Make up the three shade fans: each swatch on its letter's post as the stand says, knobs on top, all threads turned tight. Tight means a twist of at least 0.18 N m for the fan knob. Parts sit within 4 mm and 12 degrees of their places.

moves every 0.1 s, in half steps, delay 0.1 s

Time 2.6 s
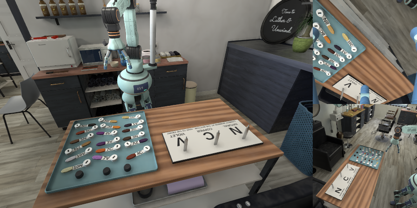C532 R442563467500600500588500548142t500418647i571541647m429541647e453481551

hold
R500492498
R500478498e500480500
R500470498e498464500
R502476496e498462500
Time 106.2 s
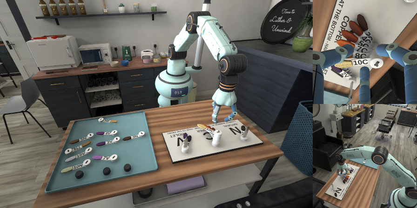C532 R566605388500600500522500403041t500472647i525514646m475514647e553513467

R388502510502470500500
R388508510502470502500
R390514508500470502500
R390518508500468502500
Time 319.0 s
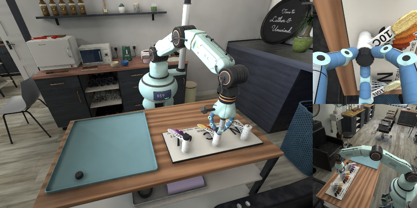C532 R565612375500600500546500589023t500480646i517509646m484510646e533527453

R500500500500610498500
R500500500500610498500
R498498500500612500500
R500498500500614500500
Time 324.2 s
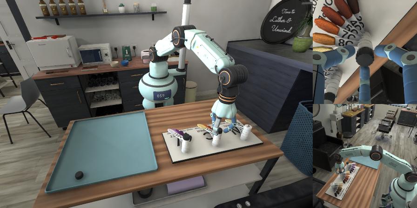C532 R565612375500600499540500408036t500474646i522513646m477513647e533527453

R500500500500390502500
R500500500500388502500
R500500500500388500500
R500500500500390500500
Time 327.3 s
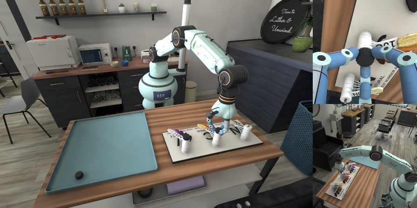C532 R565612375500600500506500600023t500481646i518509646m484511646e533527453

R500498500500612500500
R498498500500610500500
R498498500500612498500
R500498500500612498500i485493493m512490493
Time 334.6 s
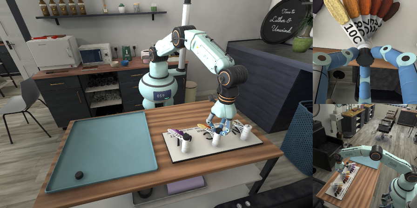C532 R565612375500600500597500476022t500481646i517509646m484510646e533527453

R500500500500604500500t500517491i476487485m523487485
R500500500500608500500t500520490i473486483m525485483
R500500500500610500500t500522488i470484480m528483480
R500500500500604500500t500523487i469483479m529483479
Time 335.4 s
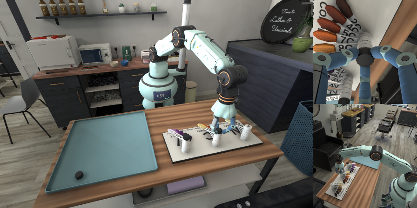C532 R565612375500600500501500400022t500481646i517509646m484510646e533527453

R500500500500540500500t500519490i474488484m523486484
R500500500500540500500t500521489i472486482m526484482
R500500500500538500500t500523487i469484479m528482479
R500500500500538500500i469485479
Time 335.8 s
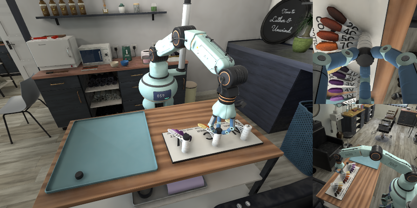C532 R565612375500600500472500404022t500481646i517509646m484510646e533527453

R500500498500540500500
R500500498500540500500
R500500500500540500500
R500502500500540500500
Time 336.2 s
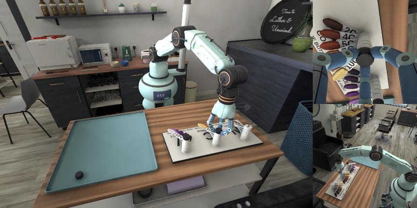C532 R565613375500600500446500416022t500481646i517508646m484510646e533527453

R500502498500540500500
R500500498500540500500
R500500498500540500500
R500502498500536500500
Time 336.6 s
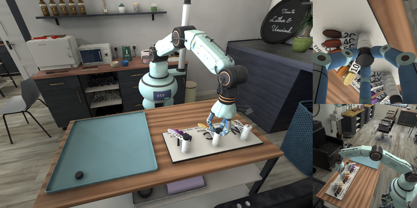C532 R565613375500600500423500436022t500481646i517508646m485510646e533527453

R500502498500522500500i468487479m527480480
hold
R500502498500502500500
hold
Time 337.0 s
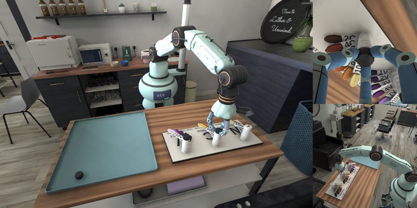C532 R565613375500600500416500446022t500481646i518507646m485511646e533527453

R500502498500504500500i467488479m526479480
R500502498500514500500
R500502498500526500500
R500502498500534500500
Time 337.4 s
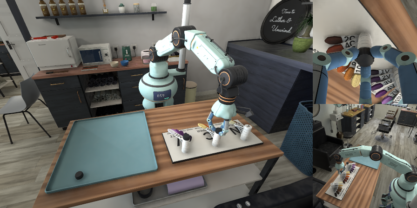C532 R565613375500600500412500453022t500481646i518508646m485510646e533527453

R500502498500532500500
R500502498500520500500i467489479m525478480
hold
hold
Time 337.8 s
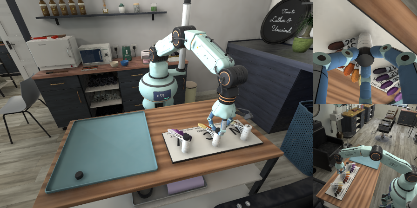C532 R565613375500600500405500469022t500481646i518508646m485510646e533527453

Rt500518491i473492485m520483486
Rt500506497i490497496m507494496
Rt500499500i501500500m499500500
Rt500497500i502501500m497501500
R500502498t500495500i504503500m496502500
Rt500491500i507506500m492504500
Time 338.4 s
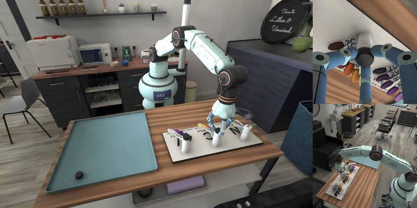C532 R565613375500600500405500469027t500478646i520508646m482512646e533527453

Ri506506500m491503500
Rt500496500m494502500
R500496500i501502500m498500500
R500480500
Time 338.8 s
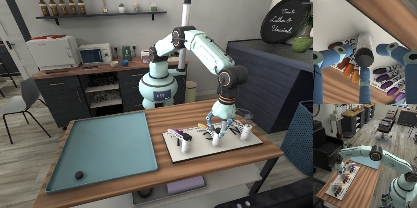C532 R565613375500600500405500469043t500470646i526514646m474515646e533527453

R496462500500496500500t500500501m500500501
R481458494500482500500
R461460488500468500500
R438476481500456500500
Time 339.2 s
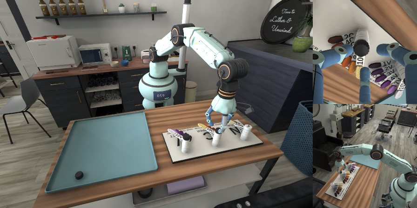C532 R562605374500600500408500461043t500470647i526515646m474515647e532525454

R422492477500444500500
R408498474500436500500
R401500471500432502500
R401500471500432502500
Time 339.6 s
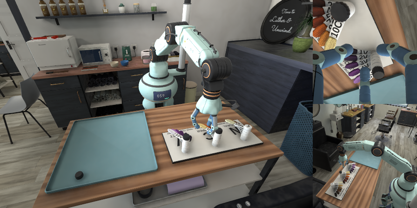C532 R544603369500600500433500426043t500470647i526515646m474515647e524522452

R403500469500432500500
R401500469500430500500
R401502471500430502500
R403510471500430502500
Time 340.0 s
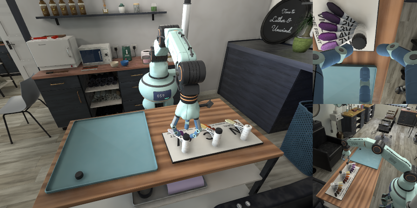C532 R522603363501600500479500402043t500470647i526515646m474515647e514525449

R406520472500430502500
R414540475500432500500
R426558478500432500500
R444570482498436502500
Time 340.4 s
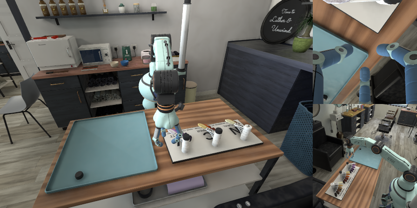C532 R503609358501600500530500405043t500470647i526515646m474515647e504533444

R461572486498442502500
R477560491500454500500
R484546496500468500500
R492524497500484502500
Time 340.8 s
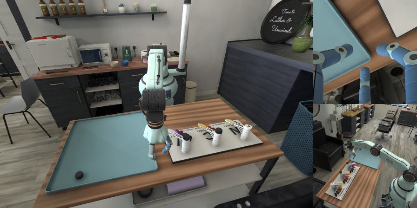C532 R495623355501600500564500423043t500470647i526515646m474515647e499545441

hold
hold
hold
hold
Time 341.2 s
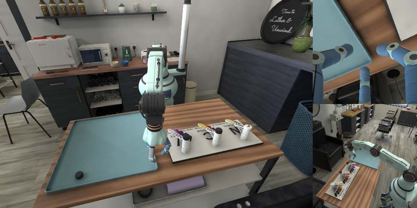C532 R494625355500600500568500426043t500470647i526515646m474515647e498548440

B500498500
B500494500
B499490500
B499486500
B499483500
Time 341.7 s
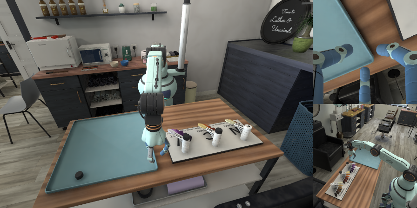C532 R492625354499600500568500426043t500470647i526515646m474515647e496547440

B499480500
R500500500 B498476500
B498473500
B498470500
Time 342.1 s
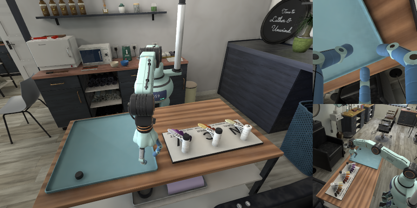C532 R483625353499600500568500426043t500470647i526515646m474515647e488547439

B498468501
B498466501
B497464500
B497464500
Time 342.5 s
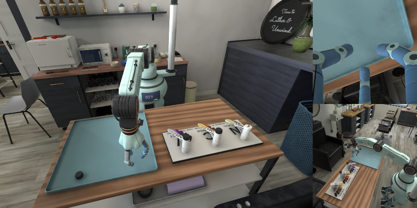C532 R470625351499600500568500426043t500470647i526515646m474515647e474547437

B497463500
B497461500
B498461500
B498462501
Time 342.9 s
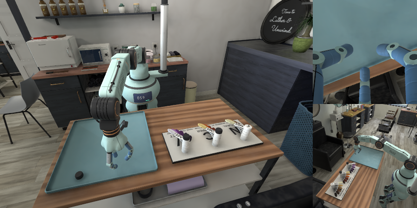C532 R454625349499600500568500426043t500470647i526515646m474515647e458547434

B497463501
B497464500
B498466500
B498468500
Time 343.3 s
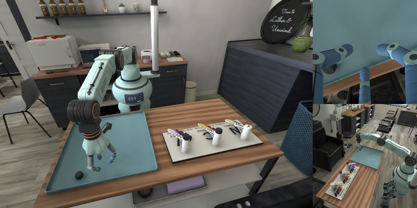C532 R438625346500600500568500426043t500470647i526515646m474515647e442547432

B498470500
B498474500
B498477500
B499480500
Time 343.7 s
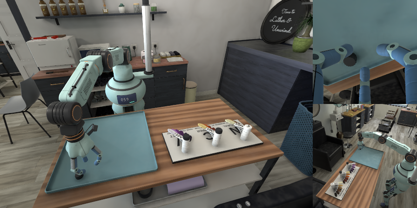C532 R424625344500600500568500426043t500470647i526515646m474515647e429547430

B499483500
B499486500
B499490500
B500494500
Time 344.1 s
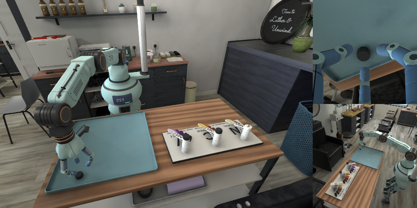C532 R417625343500600500568500426043t500470647i526515646m474515647e421547429

hold
hold
hold
hold
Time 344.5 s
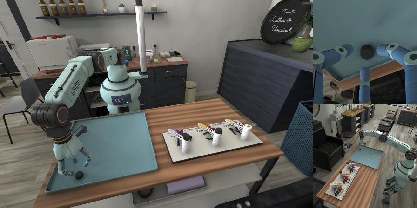C532 R415625343500600500568500426043t500470647i526515646m474515647e420547428

hold
hold
hold
R500518486496500500500
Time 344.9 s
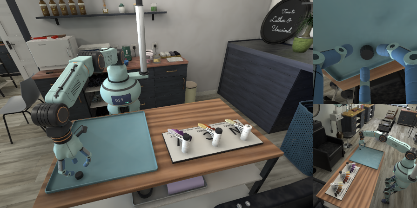C532 R415625343500600500568500426043t500470647i526515646m474515647e420547428

R499536476492500501500
R500538482
R501526492
R500518500
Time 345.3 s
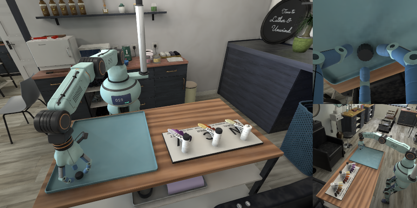C532 R415632339499600497568498426043t500470647i526515646m474515647e420554427

R500512500
R500508500
hold
hold
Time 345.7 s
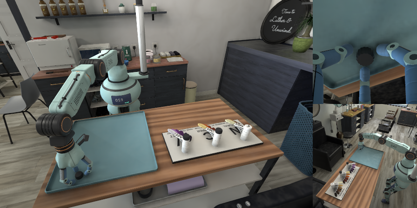C532 R415634339499600497568498426043t500470647i526515646m474515647e420556427

hold
Rt500506500i496498501m505497500
hold
Rt500506500i496498500m505497500
Rt500506500i495497500m505497500
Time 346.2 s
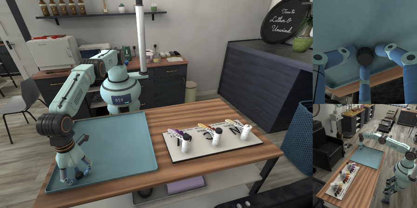C532 R415634339499600496568498426035t500476647i523513647m478513647e420556427

Rt500506500i495497500m505497500
Rt500506500i495497500m505497500
Rt500506500i495497500m505497500
Rt500504498i494497497m506497497
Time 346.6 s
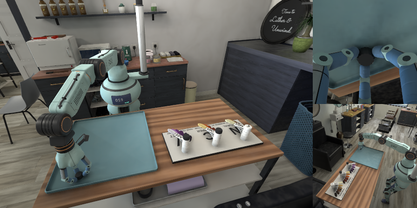C532 R415634339499600496568498426025t500481648i519511648m482511648e420556427

Rt500510495i487492493m513492493
Rt500515492i480488488m519488488
R500488500t500516492m520488488
R500468500t500515492
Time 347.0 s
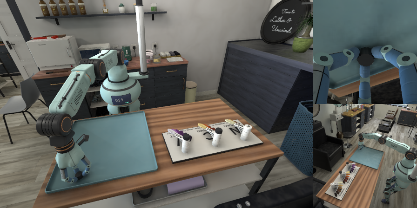C532 R415634339499600497568498426022t500482647i518510647m483510647e420556427

R506454501500494500500m519489489
R516448504500482500500
R531454509500466500500
R547458515502450500500
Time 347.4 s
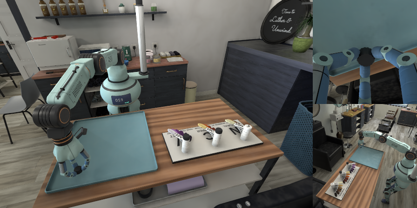C532 R418624340499600496575498433022t500482646i518510647m483510647e420550428

R558466518504438502500
R570470520502428502500
R576472522502424500500
R578474525504424500500
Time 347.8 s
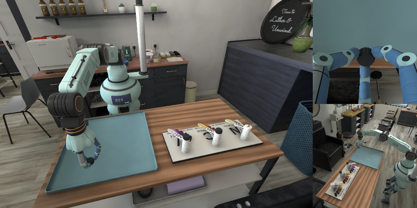C532 R431617344500600497597499476022t500482646i518510647m483510647e427539430

R580476525504420500500
R578474523502420500500
R578474523502422500500
R578474523502424498500
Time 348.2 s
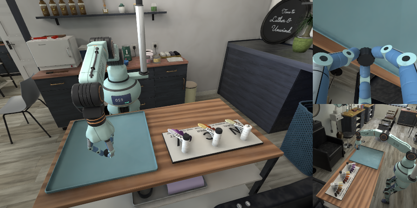C532 R448611349500600499594500534022t500482646i518510647m483510647e435533433

R580476525502422498500
R578476525500422498500
R578474523500422498500
R576476522502422498500
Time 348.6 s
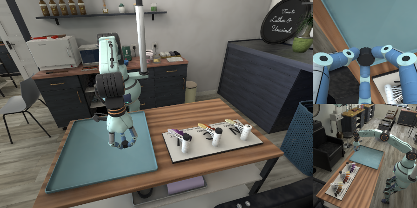C532 R466606354501600501559499580022t500482646i518510647m483510647e443530436

R576476522502424498500
R570478520500430496500
R561480517500440496500
R549484515502450498500
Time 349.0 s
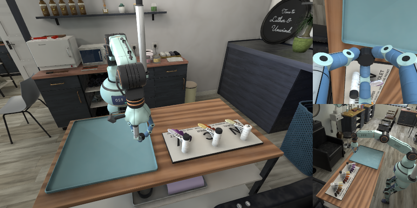C532 R482601358502600502508497600022t500483646i518510647m483510647e451530438

R531490509500468498500
R514496503
R502500500500498500500
hold
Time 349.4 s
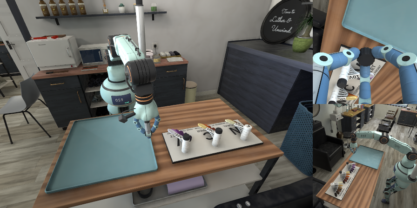C532 R487599360502600503489497599022t500483646i518510647m483510647e454532439

R500500500
B500501500
B500504500
B501508500
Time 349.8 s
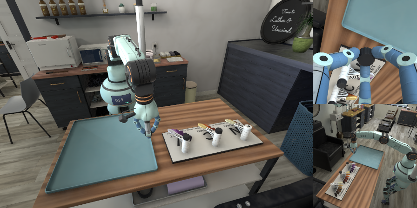C532 R487599360502600503489497599022t500483646i518510647m483510647e455532439

B501512500
B501515500
B501519500
B501523500
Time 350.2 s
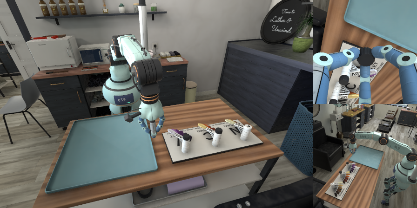C532 R493599361502600503489497599022t500483646i518510647m483510647e459532439

Rt500514493i480490488 B502526500
B502528500
B502531500
B502533500
